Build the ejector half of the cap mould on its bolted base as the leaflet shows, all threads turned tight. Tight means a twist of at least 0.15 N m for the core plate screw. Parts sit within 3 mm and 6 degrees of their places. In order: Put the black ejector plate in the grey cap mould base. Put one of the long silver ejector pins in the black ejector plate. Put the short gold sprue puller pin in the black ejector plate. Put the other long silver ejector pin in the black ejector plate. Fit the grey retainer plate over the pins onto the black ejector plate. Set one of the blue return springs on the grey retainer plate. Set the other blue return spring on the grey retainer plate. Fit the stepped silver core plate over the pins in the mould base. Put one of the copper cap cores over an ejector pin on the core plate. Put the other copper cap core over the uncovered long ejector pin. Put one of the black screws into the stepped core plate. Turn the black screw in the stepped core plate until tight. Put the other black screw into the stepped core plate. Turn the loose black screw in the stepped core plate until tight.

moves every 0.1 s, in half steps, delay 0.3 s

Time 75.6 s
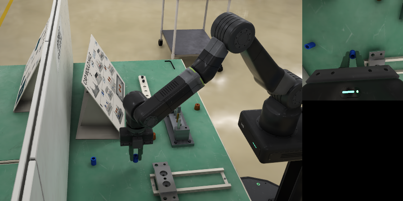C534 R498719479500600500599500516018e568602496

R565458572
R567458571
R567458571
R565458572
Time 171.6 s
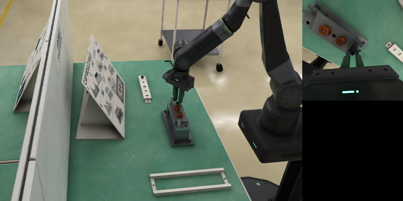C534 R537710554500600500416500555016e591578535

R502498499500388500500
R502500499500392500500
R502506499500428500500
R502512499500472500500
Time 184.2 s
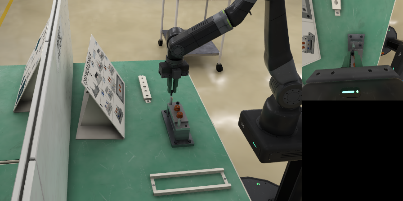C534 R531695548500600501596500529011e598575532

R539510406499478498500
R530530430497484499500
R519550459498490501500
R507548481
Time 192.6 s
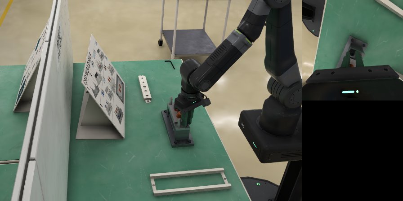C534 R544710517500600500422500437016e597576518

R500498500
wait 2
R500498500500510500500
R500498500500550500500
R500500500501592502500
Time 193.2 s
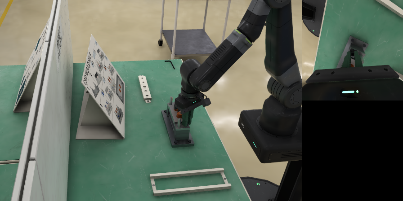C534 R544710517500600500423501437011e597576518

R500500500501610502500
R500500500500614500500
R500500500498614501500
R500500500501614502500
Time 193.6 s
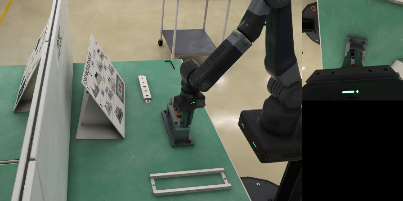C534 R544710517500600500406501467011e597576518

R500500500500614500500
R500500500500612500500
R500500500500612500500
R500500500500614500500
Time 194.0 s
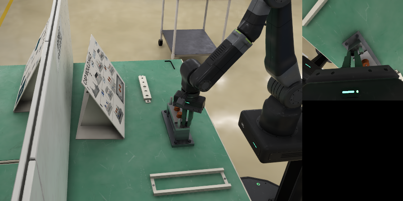C534 R544710517500600500412500548011e597576518

R500500500501614502500
R500500500501614502500
R500500500500614500500
R500500500500614500500
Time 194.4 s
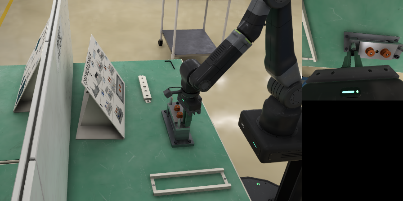C534 R544710517501600500477500597011e597576518

R500500500501614502500
R499500498501614502500
R499500498498614501500
R499500498498614501500
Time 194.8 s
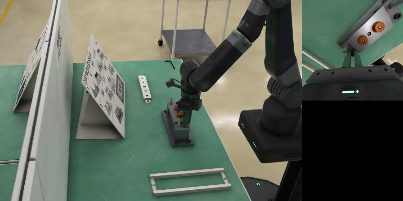C534 R544711517501600500557499582011e597576518

R499500498501614502500
R499500498501602502500
R499500498499562503500
R499500498498522501500
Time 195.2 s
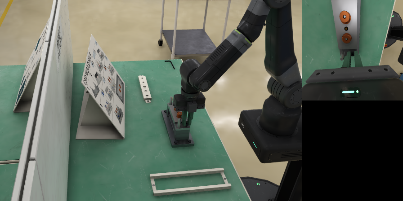C534 R544711517501600500599499512011e597576518

hold
hold
R500500500500500500500
hold
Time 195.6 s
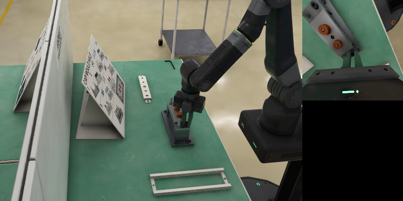C534 R544711517500600500593500464011e597576518

hold
hold
R500500500500500500500
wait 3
R500500500500498500510
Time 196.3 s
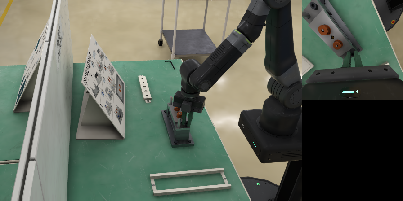C534 R544711517501600500593499463011e597576518

R500500500500498500505
hold
hold
R501500502
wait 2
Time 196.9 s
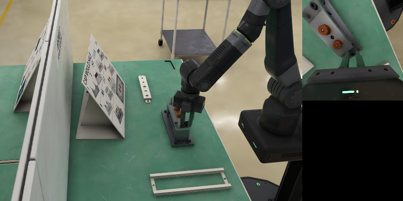C534 R544711517501600500593499463020e597576518

R502496499
R500490500501496502500
R500490500499464503500
R502494499500422500500
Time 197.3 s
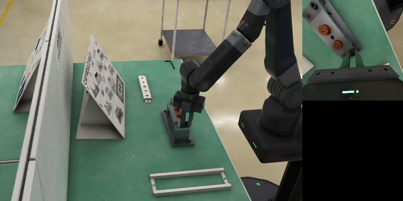C534 R544711517501600500593499464016e597576518

R502498499500396500500
R500500500500388500500
R501500502500386500500
R501498502500386500500
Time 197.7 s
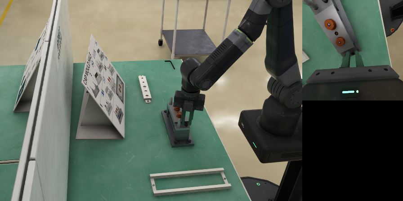C534 R544709517500600500600500491016e598576519

R503498501500386500500
R502498499500386500500
R502500499500386500500
R500500500500386500500
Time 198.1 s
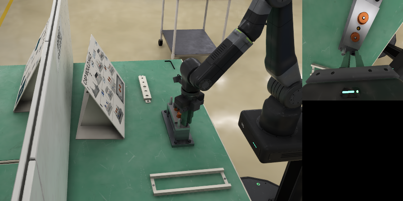C534 R543709517500600500574500567016e598576519

R501500502500386500500
R503498501500388500500
R503498501500388500500
R502498499500386500500
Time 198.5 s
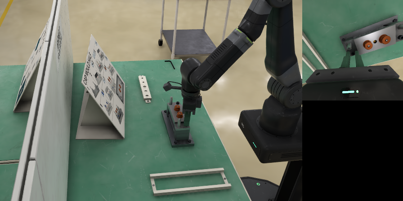C534 R544709517500600500509500600016e598576519

R500500500500386500500
R503500501500386500500
R503500501500386500500
R503498501501386502500
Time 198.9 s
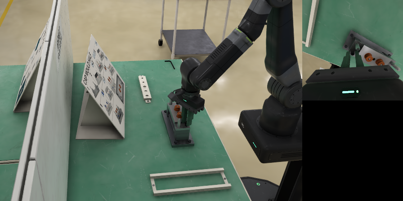C534 R544709517500600500425500566016e598576519

R500498500501386502500
R500498500500388500500
R500504500500420500500
R503508501500466500500
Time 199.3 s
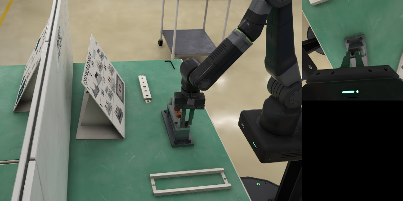C534 R544709517500600500401500488016e598576519

R503508501
R500502500500500500500
hold
R503498501500500500485
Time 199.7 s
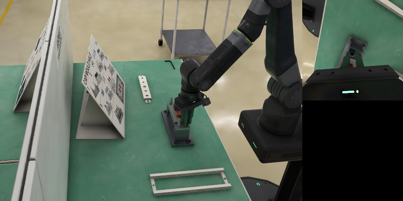C534 R544710517500600500423500437016e597576518

R503500501
hold
hold
hold
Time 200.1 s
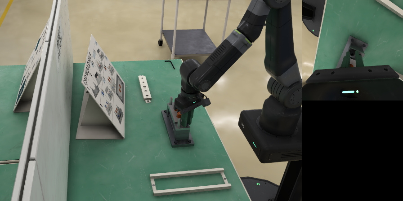C534 R544711517500600500423500437016e597576518

hold
hold
R500500500501534502500
R500500500501578502500
R500500500498606501500
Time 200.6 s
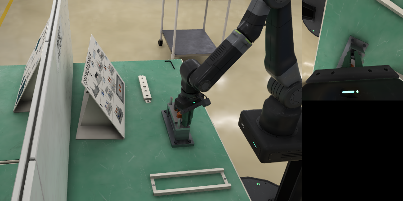C534 R544711517501600500423501437011e597576518

R500500500498612501500
R500500500500614500500
R500500500500614500500
R500500500500614500500
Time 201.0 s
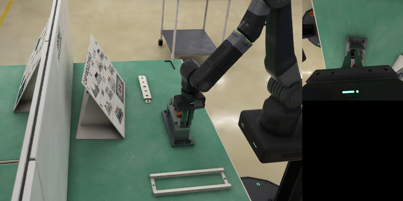C534 R544711517500600500402500479011e597576518

R500500500500614500500
R500500500500614500500
R500500500500612500500
R500500500500612500500
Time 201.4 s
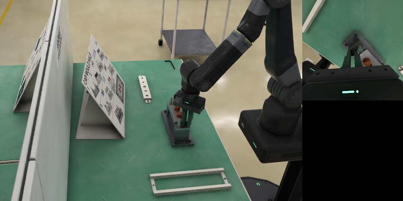C534 R544711517500600500413500550011e597576518

R500500500500614500500
R500500500500614500500
R500500500500614500500
R500500500500614500500
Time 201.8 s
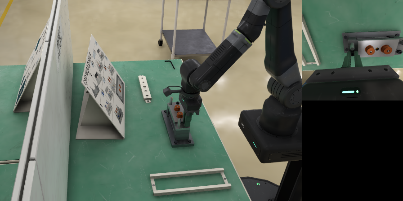C534 R544711517500600500479500598011e597576518

R500500500500614500500
R500500500500614500500
R500500500500614500500
R499500498500614500500
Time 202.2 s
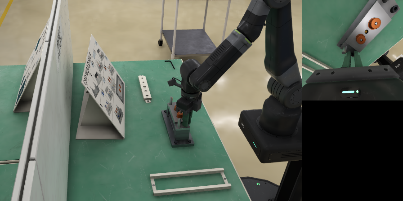C534 R544711517500600500567500574011e597576518

R499500498502612499500
R499500498500580500500
R499500498501534502500
hold
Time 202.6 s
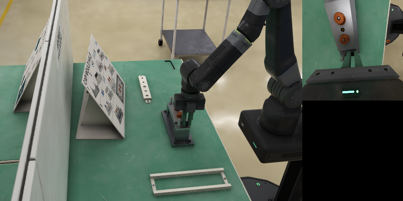C534 R544711517500600500599500510011e597576518

hold
R500500500500500500500
hold
hold
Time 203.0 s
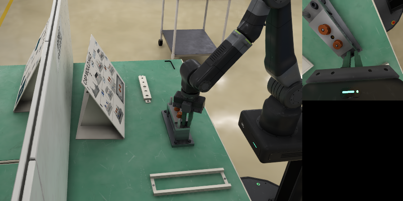C534 R544711517500600501593500464011e597576518

hold
hold
R500500500500500500500
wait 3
R500500500500498500510
R500500500500498500505
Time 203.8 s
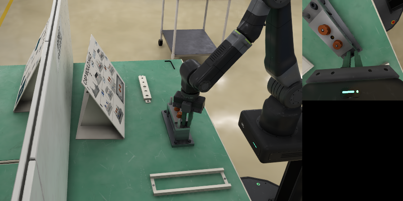C534 R544711517501600501593500463011e597576518

hold
hold
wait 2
R500498500
R500494500
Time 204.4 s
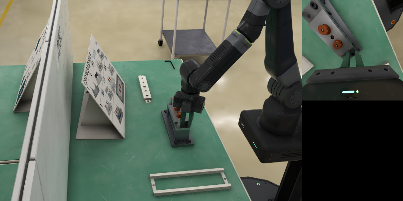C534 R544711517501600500593499464015e597576518

R500490500498482501500
R502492499498438501500
R503496501500402500500
R503500501500388500500
R502500499500386500500
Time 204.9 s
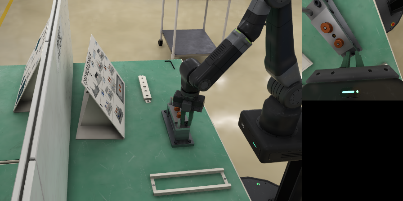C534 R543710517500600500597500474016e597576518

R502500499500386500500
R503498501500388500500
R501498502500388500500
R501498502500386500500
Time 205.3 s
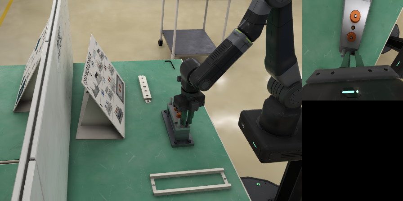C534 R544710517500600500585500553016e598576518

R500500500500386500500
R502500499500386500500
R502500499500386500500
R503498501500386500500
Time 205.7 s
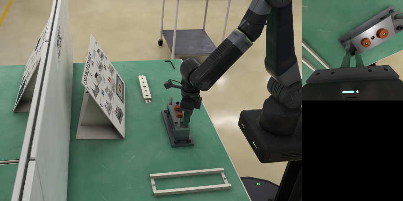C534 R544709517500600500518500598016e598576518

R501498502500386500500
R501498502500388500500
R500500500500388500500
R502500499500386500500
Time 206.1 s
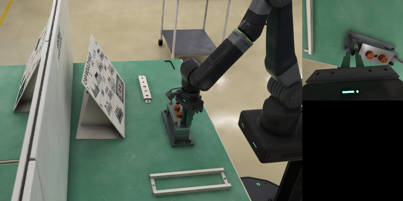C534 R544710517500600500439500579016e598576518

R502500499500386500500
R503498501500386500500
R501498502500386500500
R501500502500404500500
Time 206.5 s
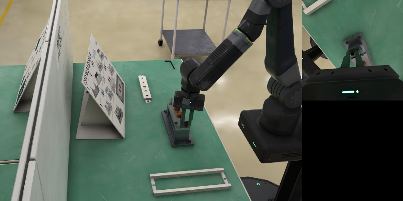C534 R544710517500600500400500507016e598576518

R502506499500448500500
R502508499500484500500
hold
R501502502
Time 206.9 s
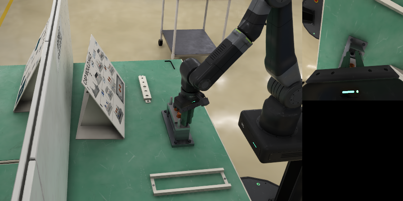C534 R543710517500600500421500439016e598576518

R501500502500500500484
hold
hold
hold
hold
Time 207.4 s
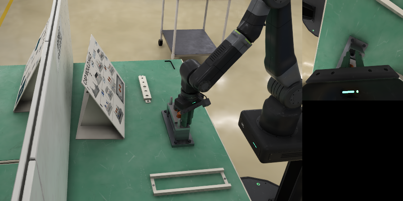C534 R544711517501600500423500436016e597576518

hold
R500500500501504502500
R500500500501538502500
R500500500500582500500
R500500500500606500500
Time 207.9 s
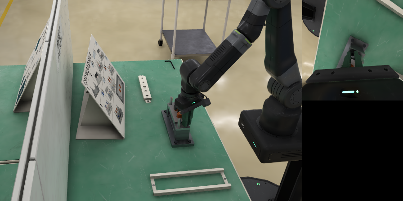C534 R544711517501600500423501436011e597576518

R500500500501612502500
R500500500501614502500
R500500500500614500500
R500500500498614501500
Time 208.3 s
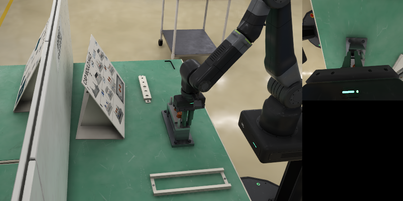C534 R544711517501600500402501481011e597576518

R500500500498614501500
R500500500500614500500
R500500500500614500500
R500500500500614500500
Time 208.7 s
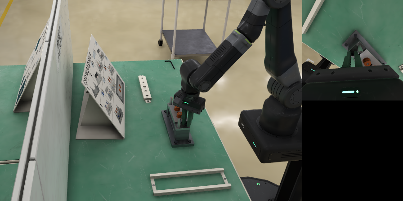C534 R544711517500600500420500560011e597576518

R500500500500614500500
R500500500501612502500
R500500500501612502500
R500500500500614500500
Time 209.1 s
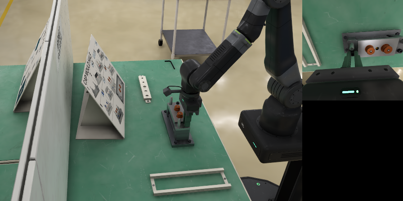C534 R544711517500600500492500600011e597576518

R500500500500614500500
R499500498500614500500
R499500498501614502500
R499500498501614502500
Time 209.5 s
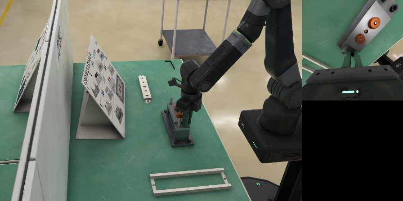C534 R544711517500600500568500573011e597576518

R499500498499610503500
R499500498498576501500
R499500498500532500500
hold
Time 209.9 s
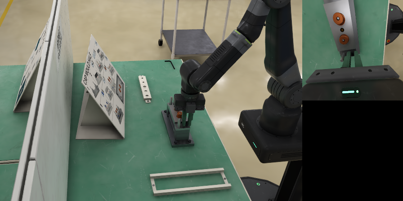C534 R544711517501600501600499498011e597576518

hold
R500500500500500500500
hold
hold
